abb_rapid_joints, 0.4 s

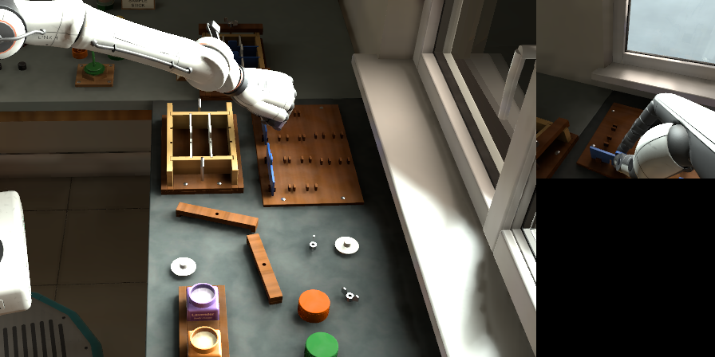R joints -7 18 101 27 23 -5, 740 181 56, 9 48 -87, 98 -19 0, 0, tips 21 55 176, 23 76 178, 9 62 103, -14 57 91, -30 56 82. Torso joints 278. Base. Camera 273 -1226 1131, 25 72 -65, 96 -28 5
MoveAbsJ [-7.1,17.6,100.7,27.0,22.9,-4.6], vmax, fine, tool0;
g_MoveTo 0.0;
Set_thumb [21.4,55.4,176.4];
Set_index [23.3,75.7,178.1];
Set_middle [8.9,61.6,102.6];
Set_ring [-14.1,56.7,91.3];
Set_little [-30.3,55.6,81.9];
Set_torso [278.2];
Set_base [0.0,0.0,0.0];

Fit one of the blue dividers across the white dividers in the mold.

MoveAbsJ [-7.3,16.2,99.9,22.0,24.6,0.4], vmax, fine, tool0;
Set_thumb [23.3,72.0,170.6];
Set_index [26.2,60.4,172.0];
Set_middle [8.9,61.4,96.6];
Set_ring [-14.0,57.1,85.1];
Set_little [-29.2,56.6,77.2];
Set_base [0.2,0.0,0.0];
